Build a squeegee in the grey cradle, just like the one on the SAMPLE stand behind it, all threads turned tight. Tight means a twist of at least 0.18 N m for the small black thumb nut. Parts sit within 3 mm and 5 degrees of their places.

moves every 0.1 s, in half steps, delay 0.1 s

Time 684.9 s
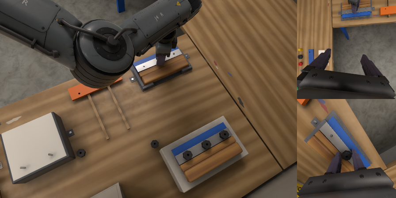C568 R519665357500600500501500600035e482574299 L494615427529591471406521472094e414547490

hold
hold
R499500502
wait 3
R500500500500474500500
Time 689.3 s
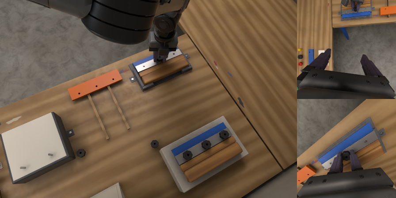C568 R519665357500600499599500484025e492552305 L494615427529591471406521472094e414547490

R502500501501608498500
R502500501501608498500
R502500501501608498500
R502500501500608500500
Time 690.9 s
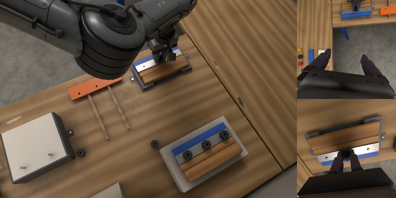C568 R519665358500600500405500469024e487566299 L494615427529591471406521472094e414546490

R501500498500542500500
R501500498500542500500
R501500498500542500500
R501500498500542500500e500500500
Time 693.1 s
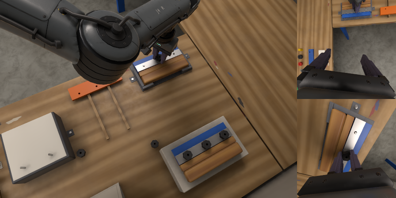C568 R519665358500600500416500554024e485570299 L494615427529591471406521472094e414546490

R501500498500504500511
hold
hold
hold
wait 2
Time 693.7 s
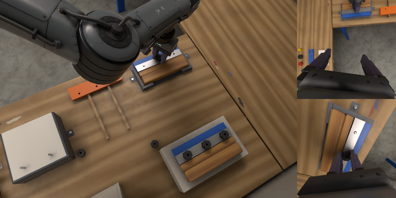C568 R519665357500600499416500555035e485570299 L494615427529591471406521472094e414546490

hold
hold
hold
R499478497
R499456488500496500500e507472481
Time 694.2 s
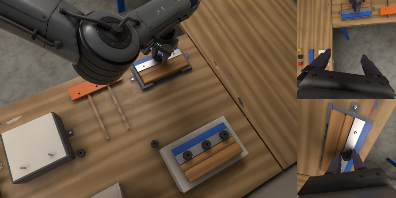C568 R518663357500600500417500556035e485569298 L494615427529591471406521472094e414546490

R500458460500484500500e501464458
R496474428500472500503e489468436
R493488411500466500500
R492496409500464500500
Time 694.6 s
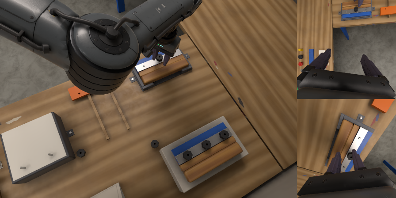C568 R518657344500600500408500539035e483562286 L494615427529591471406521472094e414546490

R494500410500464500500
R494500410500464500500
R496500411500464500500
R495500408500466500500
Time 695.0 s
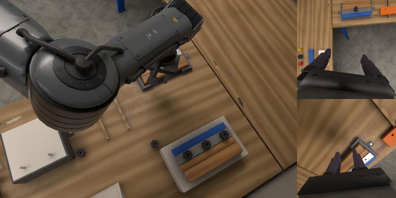C568 R517657324501600500401501513038e476556271 L494615427529591471406521472094e414546490

R494500410500466500500
R495500408500464500503
R495500408499464502500
R495498408500464500504
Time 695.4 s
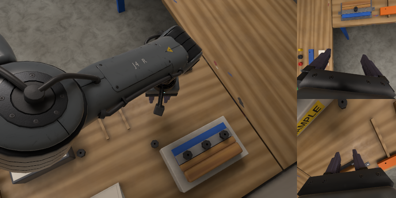C568 R515657306500600500401500489038e468550261 L494615427529591471406521472094e414546490

R494500410500464500500
R494502410500466500500
R497504413500466500500
R495508417500468500500
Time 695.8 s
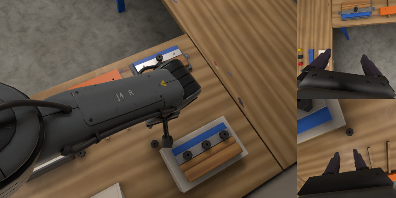C568 R514657286500600500407500463042e462545254 L494615427529591471406521472094e414546490

R495520444500478500500
R499532470500488500500
R500532491
R501522498
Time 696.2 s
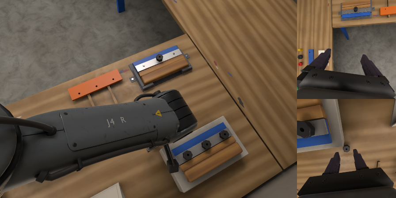C568 R514663275500600500414500449042e461545253 L494615427529591471406521472094e414546490

R500510500
hold
hold
R500500500
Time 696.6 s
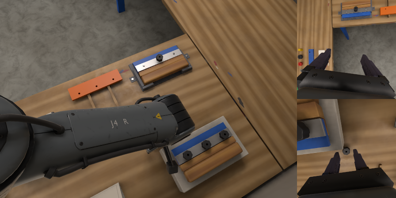C568 R513664275500600500414500450042e461546254 L494615427529591471406521472094e414546490

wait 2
R500514500
R501528503
R501532503
R499528502
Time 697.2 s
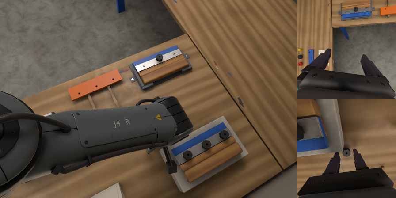C568 R514669276500600500414500450042e463549256 L494615427529591471406521472094e414546490

R500522500
R500516500
hold
hold
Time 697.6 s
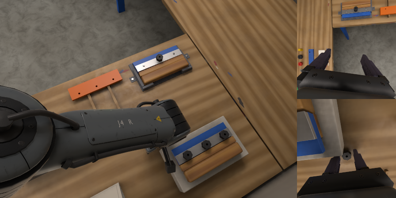C568 R514672276500600500414500450042e464551257 L494615427529591471406521472094e414546490

R500500500500500500460
R500500500500500500460
R500500500500500500460
hold
hold
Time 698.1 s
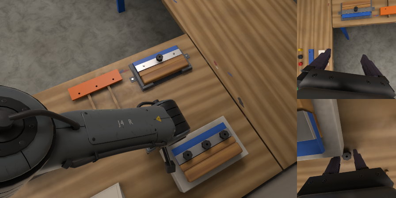C568 R514672276500600500414500450025e464551257 L494615427529591471406521472094e414546490

R500500500500500500473
hold
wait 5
R500474500
R499448502500498500500
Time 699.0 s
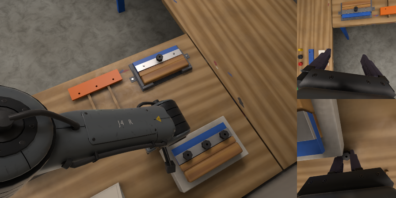C568 R513670276500600500414500450024e463550256 L494615427529591471406521472094e414546490

R499424506500488500500
R498416521500474500500
R494442544500444500500
R491478567499416502500
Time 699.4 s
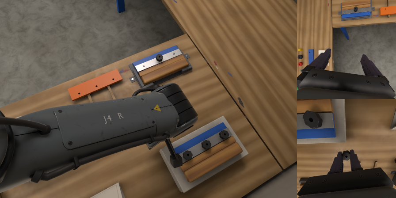C568 R513655281501600500428501431024e459542252 L494615427529591471406521472094e414546490

R490496578499402502500
R490500578500402500500
R489500575500402500500e525510522
R488500577500402500500
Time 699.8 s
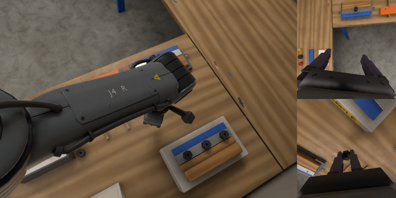C568 R510654300501600500504500400024e464545256 L494615427529591471406521472094e414546490

R490500578502402501500
R489502575499402502500
R491500576500402500500
R491500576500402500500
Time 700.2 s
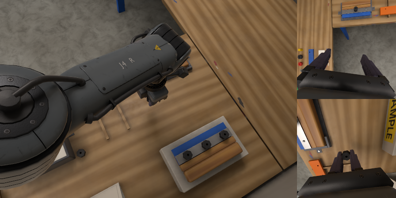C568 R508654317500600500571500429024e470549263 L494615427529591471406521472094e414546490

R489500575500404500500
R489500575500404500500
R489500575500402500500e535508547
R489500575500402500500
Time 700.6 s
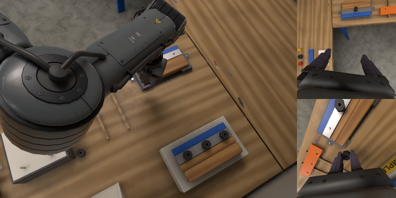C568 R506654334500600500600500497024e477553272 L494615427529591471406521472094e414546490

R491498576500402500500
R488502572500406500500
R491512563500420500500
R493522546500438500500
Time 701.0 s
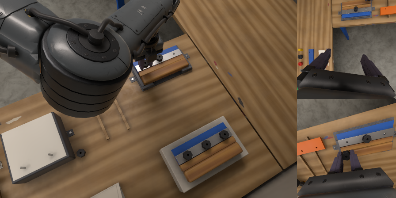C568 R504656348500600500581500558024e484555283 L494615427529591471406521472094e414546490

R496524525500466500500
R499522506500490500500
R500514500
R500504500500500500500
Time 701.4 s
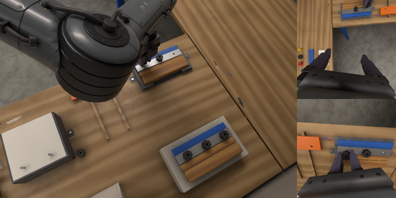C568 R503660350500600500575500566024e485558287 L494615427529591471406521472094e414546490

R500500500
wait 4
R500502500
R501506498
R501510498
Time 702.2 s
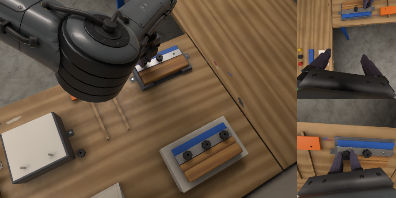C568 R503660350500600500575500566024e485558287 L494615427529591471406521472094e414547490

R500512500
R500510500
R500510500
R502510501
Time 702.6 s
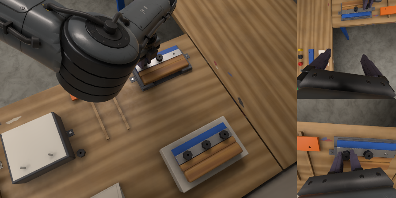C568 R503663350500600500575500566024e485559288 L494615427529591471406521472094e414546490

R500510500
R500508500
R500500500
hold
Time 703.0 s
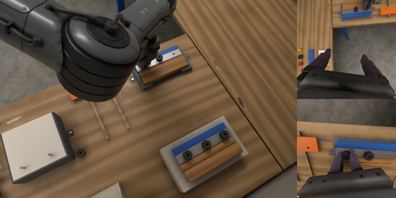C568 R503664350500600500575500566024e485559288 L494615427529591471406521472094e414547490

hold
hold
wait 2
R500500500500528500500
R500500500500558500500
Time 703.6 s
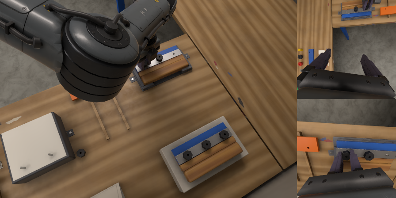C568 R503664350500600500581500559024e485560288 L494615427529591471406521472094e414547490

R500500500500582500500
R500500500500594500500
R502500501500578500500
R502500501500552500500
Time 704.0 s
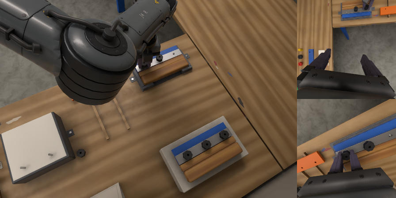C568 R503664350500600500600500502024e483562287 L494615427529591471406521472094e414546490

R502500501500538500500
R502500501500536500500
R502500501500536500500
R502500501500540500500
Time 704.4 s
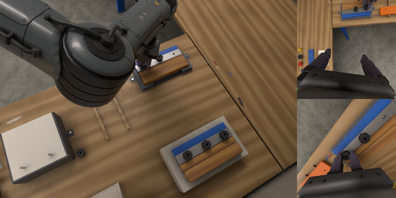C568 R503664350500600500597500477024e483563287 L494615427529591471406521472094e414546490

R502500501500566500500
R502500501500590500500
R502500501501576498500
R502500501501550498500
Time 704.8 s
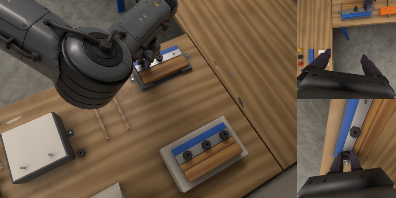C568 R503664350500600500572500431024e482566286 L494615427529591471406521472094e414546490

R503500499500538500500
R503500499500536500500
R503500499501536498500
R502500501500542500500
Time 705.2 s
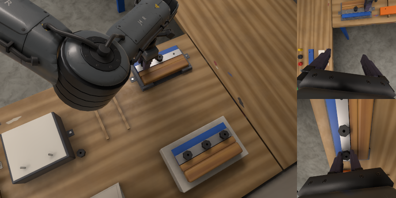C568 R503664350500600500548500412024e481567286 L494615427529591471406521472094e414546490

R503500499500568500500
R503500499501594498500e496506498
R502500501500606500500
R502500501500608500500
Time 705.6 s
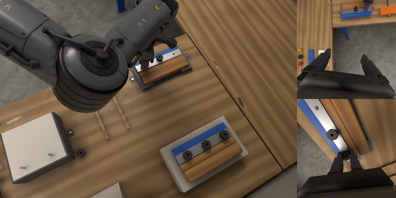C568 R503664350500600500482500402024e480568286 L494615427529591471406521472094e414547490

R502500501501608498500
R503500499500610500500
R503500499500610500500
R501500498500610500500e498502499
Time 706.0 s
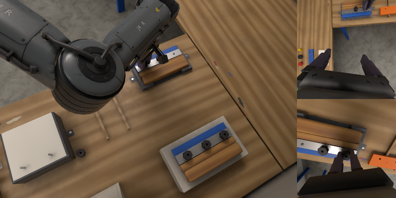C568 R503664350500600500421500438024e478572286 L494615427529591471406521472094e414547490

R501500498500608500500e503494499
R501500498500608500500
R501500498500610500500e500500500
R499500497500610500500e502496501
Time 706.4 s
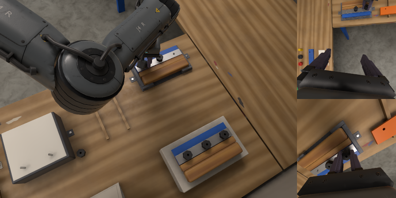C568 R504664350500600500401500517024e478571286 L494615427529591471406521472094e414547490

R499500497500610500500
R498500499500608500500e500502500
R498500499500608500500e504496502
R498500499500606500511
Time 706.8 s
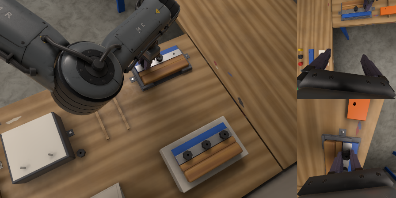C568 R504664350500600500455500589024e479571286 L494615427529591471406521472094e414547490

R498500499500586500500
R498500499500562500500
R500500500500534500500
hold
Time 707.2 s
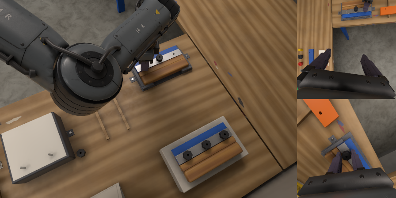C568 R503664350500600500501500600035e477573285 L494615427529591471406521472094e414546490

hold
hold
hold
hold
R500500500500472500500
